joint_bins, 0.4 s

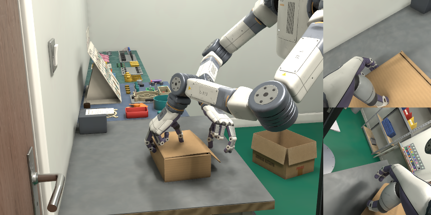R joints 41 35 -81 106 80 -47 -75, 342 13 51, 19 24 -95, -57 81 10, 61, tips 14 9 124, 24 85 125, 6 85 125, -10 41 66, -21 39 60. L joints 44 26 -67 95 36 -71 68, 518 25 79, -26 -24 -94, -96 0 26, 78, tips 15 -1 124, 24 -94 125, 6 -93 125, -10 -40 66, -21 -39 60. Torso joints 810. Base. Camera 644 1303 582, -8 -95 -28, -100 9 -2

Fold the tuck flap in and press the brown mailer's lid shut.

130 127 132 124 132 128 127 164 128 128 128 128 128 128 128 128 128 128 128 128 128 128 128 151 104 141 67 201 91 89 205 127 129 128 128 128 129 128 128 128 128 128 128 128 128 128 128 128 128 128
